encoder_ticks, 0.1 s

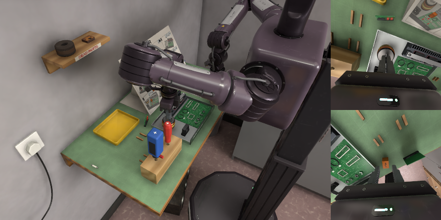R joints 100 51 -122 136 -65 -4 21, 272 -163 51, -13 8 -99, -50 -86 0, 36. L joints 109 26 -123 115 -61 5 10, 396 93 70, 0 0 -100, 24 -97 0, 2. Torso joints 773. Base. Camera 33 731 804, 37 -62 -69, -86 -51 -1
3191,2627,663,3596,1306,2001,2285,36,3288,2339,647,3360,1357,2110,2161,2,773,0,0,2048

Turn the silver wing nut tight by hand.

3191,2626,663,3595,1306,2002,2283,36,3318,2317,610,3358,1394,2127,1890,0,773,0,0,2048
